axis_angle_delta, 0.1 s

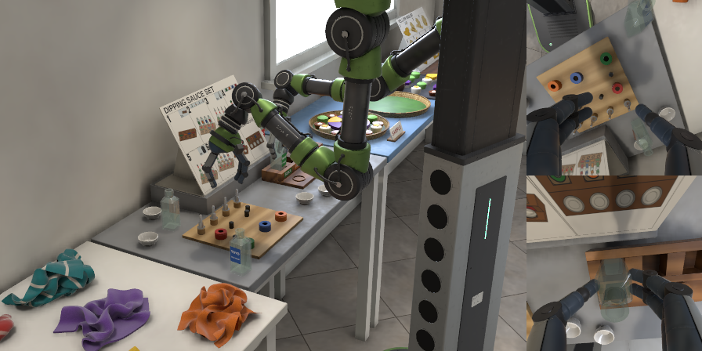R 653 -1 96, 0 0 -100, 38 -93 0, 38, tips 0 -28 144, 12 27 146, -12 27 146. L 387 399 198, 0 0 -100, 17 99 0, 59, tips 0 38 145, 12 -38 146, -12 -38 146. Base. Camera -1046 1379 968, 72 -56 -40, -62 -79 -1

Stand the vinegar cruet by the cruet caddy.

right position: 0.1 0.0 0.3; rotation: 0.53 0.83 -0.16 0.1; gripper: 2.5; thumb: 0.0 0.0 0.0; index: 0.0 0.1 0.1; middle: 0.0 0.1 0.0
left position: 0.0 0.0 0.0; rotation: 0.89 -0.45 -0.01 0.1; gripper: 5.9; thumb: 0.0 0.0 0.0; index: 0.0 0.0 0.0; middle: 0.0 0.0 0.0
